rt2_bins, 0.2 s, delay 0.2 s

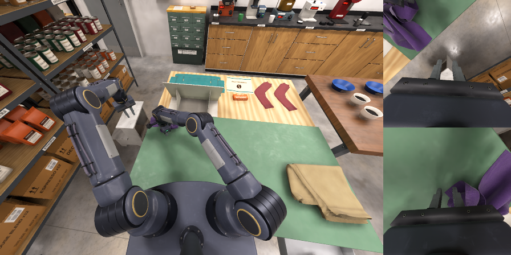R 543 188 813, 4 2 -100, 84 54 4, 26. L 590 397 957, 0 -1 -100, -63 78 0, 26. Base. Head 0 55. Camera 47 2 1589, 57 0 -82, 0 -100 0

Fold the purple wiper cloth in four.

0 128 128 127 128 128 128 195 128 128 128 128 128 128 195 128 128 128 128 128
